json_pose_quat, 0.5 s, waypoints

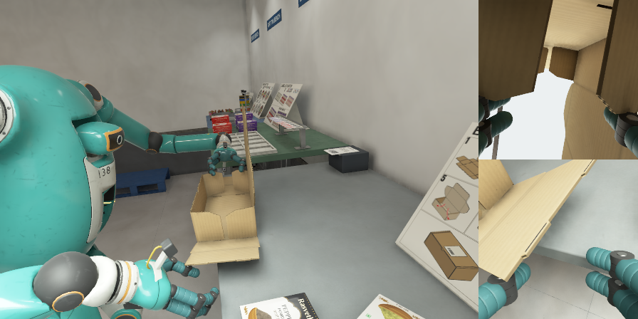R 363 -300 826, 68 45 -58, 41 -89 -20, 47, tips 0 -33 145, 12 32 147, -12 31 147. L 473 145 897, -6 -97 -21, 99 -4 -10, 79, tips 0 48 145, 12 -48 147, -12 -48 147. Base. Camera 402 -735 1197, 12 95 -29, 98 -16 -9
{"right": {"position": [0.363, -0.300, 0.826], "rotation": [0.186, -0.876, -0.145, -0.421], "gripper": 0.047, "thumb": [0.000, -0.033, 0.145], "index": [0.012, 0.032, 0.147], "middle": [-0.012, 0.031, 0.147]}, "left": {"position": [0.473, 0.145, 0.897], "rotation": [0.405, 0.540, 0.561, -0.479], "gripper": 0.079, "thumb": [0.000, 0.048, 0.145], "index": [0.012, -0.048, 0.147], "middle": [-0.012, -0.048, 0.147]}, "base": [0.000, 0.000, 0.000]}

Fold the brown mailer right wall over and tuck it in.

{"right": {"position": [0.365, -0.297, 0.835], "rotation": [0.197, -0.878, -0.147, -0.411], "middle": [-0.012, 0.032, 0.147]}, "left": {"position": [0.473, 0.145, 0.891], "rotation": [0.400, 0.537, 0.566, -0.482], "gripper": 0.081, "thumb": [0.000, 0.050, 0.145], "index": [0.012, -0.047, 0.147]}}
